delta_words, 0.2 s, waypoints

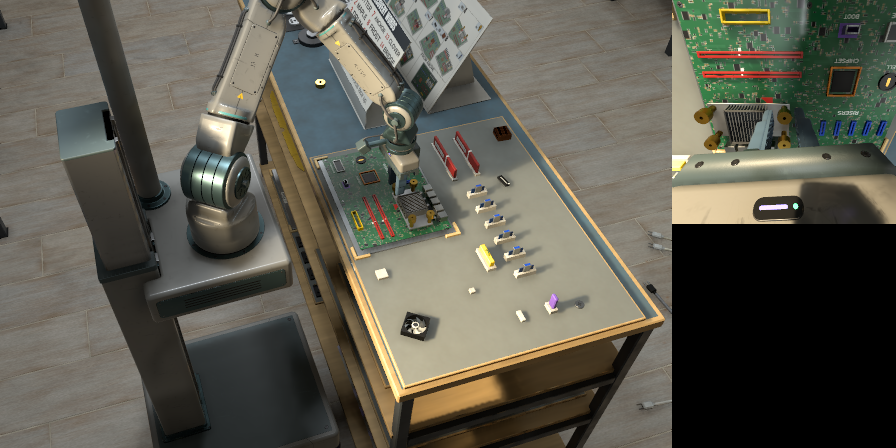R 134 1185 1163, 0 100 0, -38 0 92, 27. Base. Camera 1257, 0 75 66, 100 1 0

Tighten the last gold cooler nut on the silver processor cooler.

R right 0 ccw 31 B500500500
